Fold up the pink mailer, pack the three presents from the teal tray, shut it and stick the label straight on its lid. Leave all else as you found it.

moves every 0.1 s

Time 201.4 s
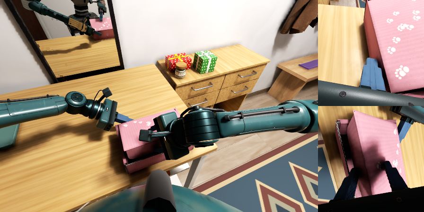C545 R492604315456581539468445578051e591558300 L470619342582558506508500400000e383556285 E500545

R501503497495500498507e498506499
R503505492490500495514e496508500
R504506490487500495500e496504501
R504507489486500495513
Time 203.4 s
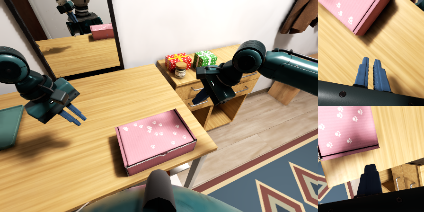C545 R528592345462589523465463586000e609549288 L435592323527596512437527427010e367532263 E500545

hold
hold
R500501500
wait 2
L499500500
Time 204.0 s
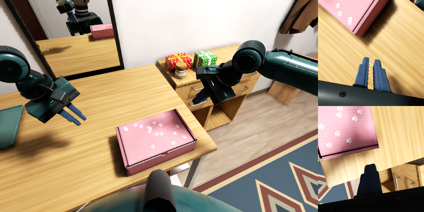C545 R528592345462590523465463586000e609549288 L435592323527596511436526427010e368532264 E500545

hold
hold
hold
B496499500
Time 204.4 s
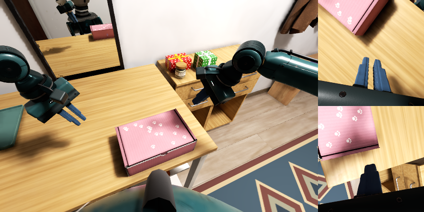C545 R528592345462590523465463586000e609549288 L435592323527596511436526427010e368532264 E500545

B483497500
B468494500
B458492501
B457492501
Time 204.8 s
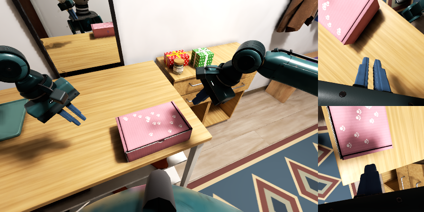C545 R528592345462590523465463586000e608549291 L435592323527596511436526427010e367532267 E500545

B466493500
L500501501 B483496500
hold
hold
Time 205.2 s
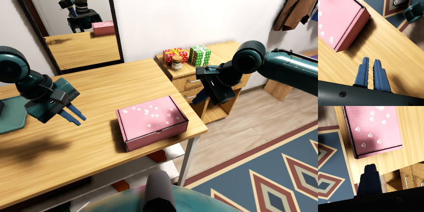C545 R528592345462590523465463586000e609549288 L435592323527596511436526427010e368532263 E500545

hold
hold
hold
hold
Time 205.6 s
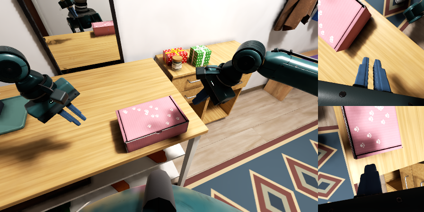C545 R528592345462590523465463586000e609549288 L435592323527596511436526427010e368532264 E500545

L474499509499507511503
L448497519498515521505
L439496523498517524500
L437495523498518526503e507489511
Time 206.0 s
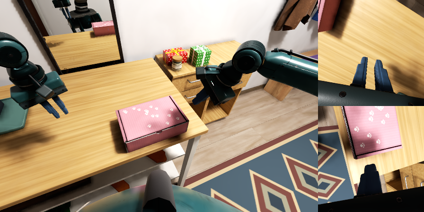C545 R528592345462590523465463586000e609549288 L414591330500600505419503442018e369530267 E500545

L437494523497518526500
L439494523497517526503
L438496524498518526500
L437498525498518526503e505497508
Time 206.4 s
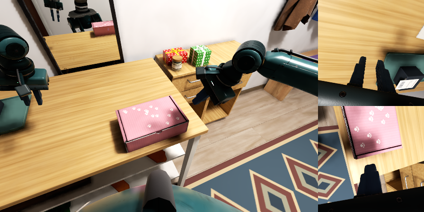C545 R528592345462590523465463586000e609549288 L386589341465593506411468466024e372527271 E500545

L438499525498518526500e504497506
L440500525498518526503e503500505
L439501526498518526500e501508504
L439501526498518526503e499513502
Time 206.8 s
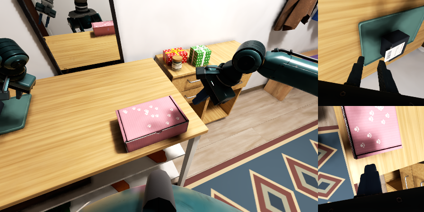C545 R528592345462590523465463586000e609549288 L360589351435575516424436490030e373528274 E500545

L440500526498518526500e498517501
L446500524498517524500
L466500515499511515500
L489499506
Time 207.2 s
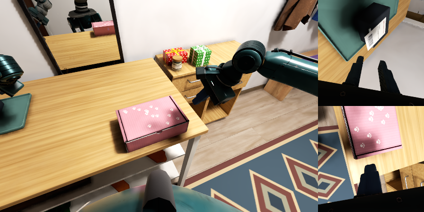C545 R528592345462590523465463586000e609549288 L342589359422556528443418505030e373533274 E500545

L499499501501501502500
hold
hold
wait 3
L500500501
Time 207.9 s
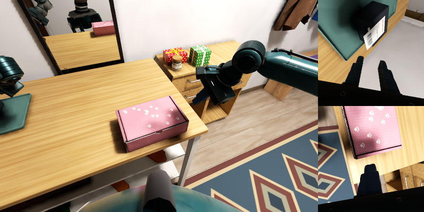C545 R528592345462590523465463586000e609549288 L341589359421555528444417505030e373533274 E500545

hold
hold
hold
L491517498504500511500e501515504
Re500500500 L483534495507500522500e504528508
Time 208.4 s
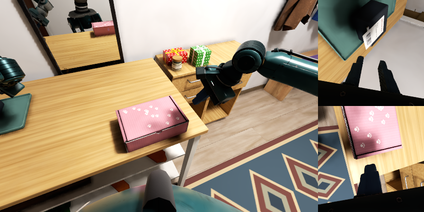C545 R528592345462590523465463586000e609549288 L340591359418549529450414503030e373536275 E500545

L480540496508501524500e508536512
L480534499508501522500
L479527502506500516500
L480519505504500509500
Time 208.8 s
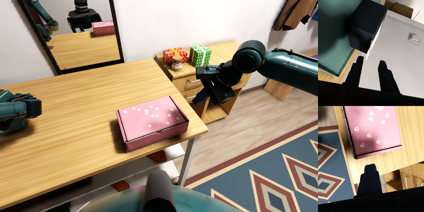C545 R528592345462590523465463586000e609549288 L331606359407517534480402493030e378550281 E500545

L487510504
hold
L500500500500500500500
hold
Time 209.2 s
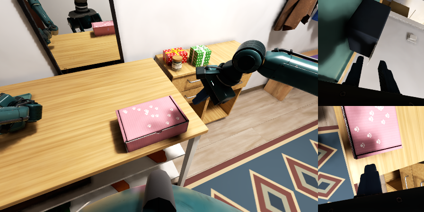C545 R528592345462590523465463586000e609549288 L328608360407513534483402491030e380553283 E500545

L498500500
L491501503
L485502506
L483502506
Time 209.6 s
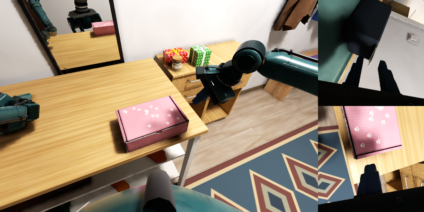C545 R528592345462590523465463586000e609549288 L323609361407513534483402492030e381555284 E500545

L485501505
L491501503
hold
hold
L500499500500500500485
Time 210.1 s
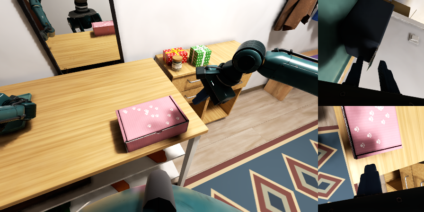C545 R528592345462590523465463586000e609549288 L320609363407514534483402492030e383557285 E500545

hold
hold
hold
L500500500500500500485
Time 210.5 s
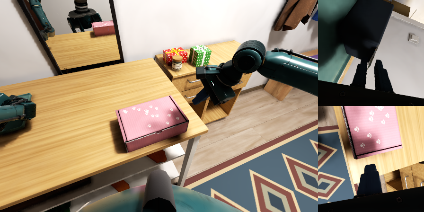C545 R528592345462590523465463586000e609549288 L320609363407514534483402492015e383556285 E500545

hold
hold
hold
hold
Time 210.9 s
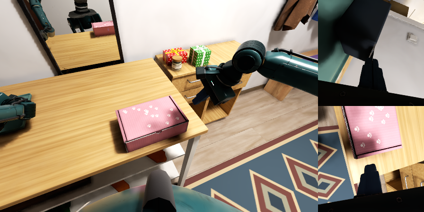C545 R528592345462590523465463586000e609549288 L319608363407512534484402491000e382556285 E500545

hold
L503495501
L506484503
L512472505
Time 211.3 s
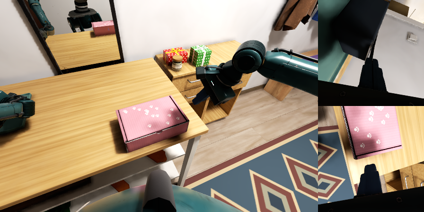C545 R528592345462590523465463586000e609549288 L321605363407513534483402492000e381554284 E500545

L517467505500501500500e492477496
L529473501500505500500
L542481495500510500500
L555487490500514500500e481493474
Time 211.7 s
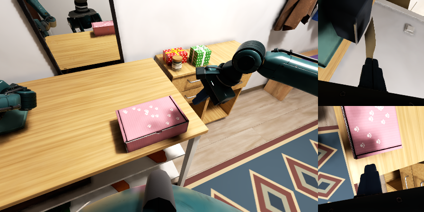C545 R528592345462590523465463586000e609549288 L334594363410514541482402493000e375544279 E500545

L562491488500517500500e483496474
L565493486501518501500e488496480
L566494486501518501500e492498485
L567494486500518500500e494498489
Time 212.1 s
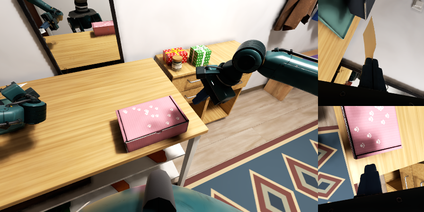C545 R528592345462590523465463586000e609549288 L362590358424514563481402498000e370543269 E500545

L566494486500518500500e497497495
L567494485500519501500e500498500
L567495485500519501500
L569496485501519500500
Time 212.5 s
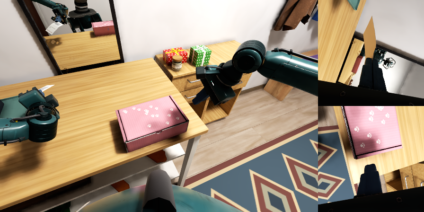C545 R528592345462590523465463586000e609549288 L391587351444514582481402504000e369542268 E500545

L570498486501519500500e506511511
L569500487500520500500e509512514
R499501501 L570502487500521500500e512508520
R492502507 L570502487500521500500e515506524
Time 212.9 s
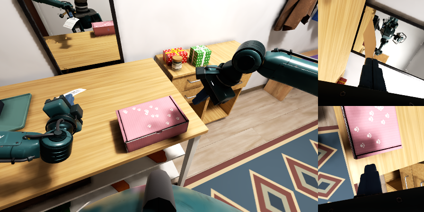C545 R528592345462590523465463586000e609549288 L422587345471513595483402509000e373546275 E500545

R485502514501500500500 L570502486500521500500e519508526
R481503518 L569502486500521500500e522508527
R481503518501500501500 L570503485500522500500e525507528
R481503518501500501500 L571503485500522500500e528508528
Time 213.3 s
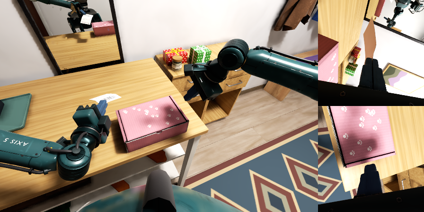C545 R520593352462589524465462585000e602550295 L453588339502514599487402514000e383549287 E500545

R481503517 L569502485500521500500e532508527
R481503517501500500500 L567502485500521500500e532507524
R481503517502500500500 L561505487500519500500e530506521
R481503517 L541514496500514500500e521508512
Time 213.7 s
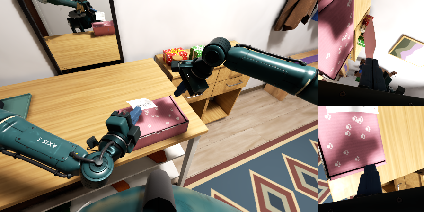C545 R512595360462589525465460585000e593551301 L482589333532514594491402517000e397553298 E500545

R482503517501500501500 L520521504500508500500e511508505
R489502510 L506516505
hold
hold
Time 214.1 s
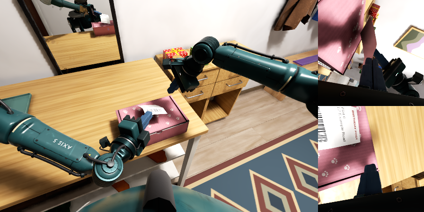C545 R507596364461588526465460584000e587552304 L487595334538513591493402517000e400555300 E500545

hold
hold
R500500500
R500500501
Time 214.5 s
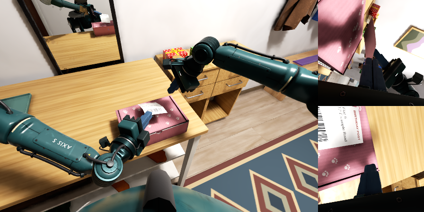C545 R507596364461588526465459584000e587552304 L487595334538513591493402518000e400555300 E500545

hold
hold
hold
L498500502497498492500
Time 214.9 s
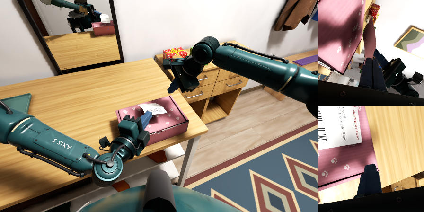C545 R507596365461588526465459584000e587552304 L487595334538513591491402518000e400555300 E500545

L497500504494495485500
L497503503494495486500
R497500499 L498507501496497490500
R485505495 L499513499498499494500
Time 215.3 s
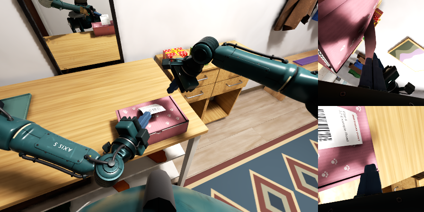C545 R506596364461588526465459584000e587552304 L486597335535513593472407524000e398560297 E500545

R473509491 L500516498e505508500
R479507492 L501512498e504505501
Le502501501
R500500500
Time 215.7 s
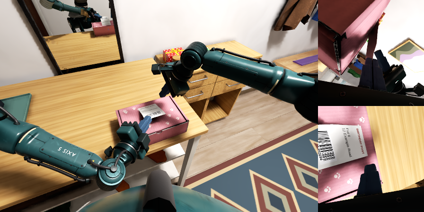C545 R499598362461588526465459584000e583553305 L486601335536513593471407524000e400563297 E500545

hold
R498501500 L500501500
R488504495 L501505498
R477507490 L502510495
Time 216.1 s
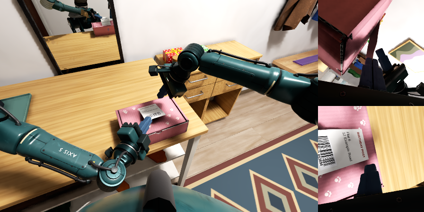C545 R495599360461588526465460585000e581554306 L486602334536513593471407524000e400563297 E500545

R472508487 L502512495
R473510488 L501511496
R481516491
R489521495e493508500 L500502500
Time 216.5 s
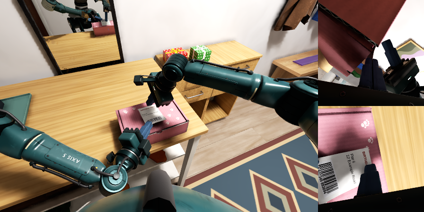C545 R486605356461588526465460584000e574557308 L487606333536513593471407524000e401566297 E500545

R496519498
R499515499
R500509499
hold
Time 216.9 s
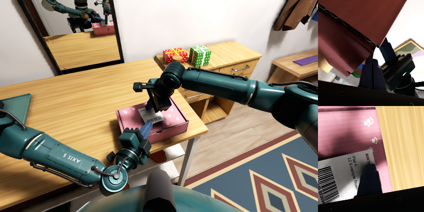C545 R485610356461588527465459584000e573559307 L487606333536513593471407524000e401566297 E500545

hold
L500499499
L500498499500500500512
hold
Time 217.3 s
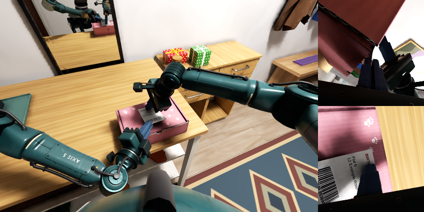C545 R485610356461588527465459584000e573559307 L487606333536513593471407524008e401566297 E500545

hold
hold
L499500499
L496498491
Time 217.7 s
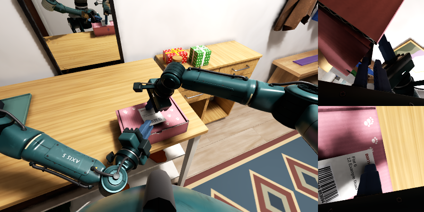C545 R485610356461588527465459584000e573559307 L487606332536513593471407524012e401566297 E500545

L491496483500500500503
L483491481500499500500
R500502499 L473485485500498500506
R501497498 L462481494500497500500
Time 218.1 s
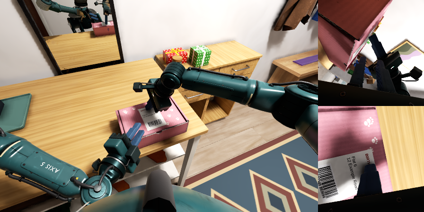C545 R485610355461588527465459584000e573559307 L477601325534514593471407524021e394565292 E500545

R502492495 L454480504500496500505e453481464
R503493491 L450482512500495500500
R505498489 L447485517500494500503
R504507492 L448488520500494500500
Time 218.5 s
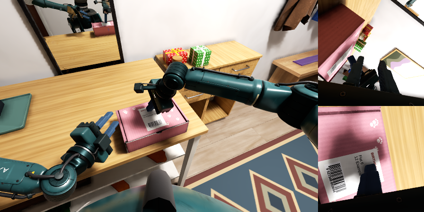C545 R486608352461588526465459584000e576558307 L455593330526514596469407522029e375555275 E500545

R502510497 L448491522500493500503
R500501497 L448493523501492500500e480481465
R502492495 L453495521500493500500
R505493488 L472497513500496500500
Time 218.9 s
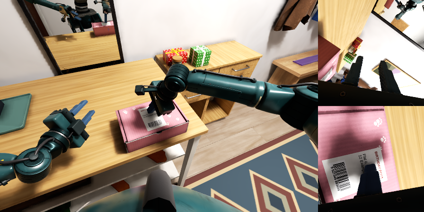C545 R487608349461588526465459584000e578559306 L434590339516514598467407518032e366547259 E500545

R507499483 L491499504
R505507489
R502510495e502502499
R501501497e503497500
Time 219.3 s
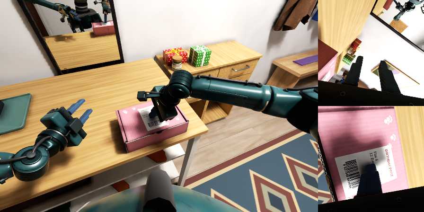C545 R489610345461588526465459584000e581560305 L433590339516513598467407518032e365546258 E500545

R503491495
R506492487
R507499481
R506507486
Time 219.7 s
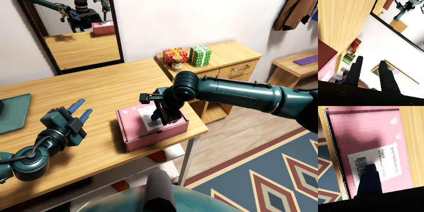C545 R491608339461588526465459584000e584559303 L433590339516513598467407518032e365547258 E500545

R502511494
R500509499
hold
hold
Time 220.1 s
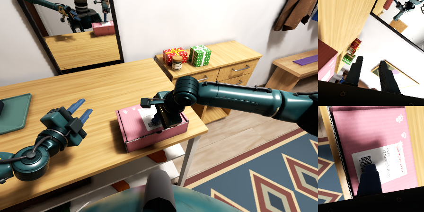C545 R492610339461588527465459584000e585560303 L433590340516513598467407518032e365547258 E500545

R508486503500500500510
R518471506500500500515e515482497
R532467510e524478492
R543472512500500500515 L500500500
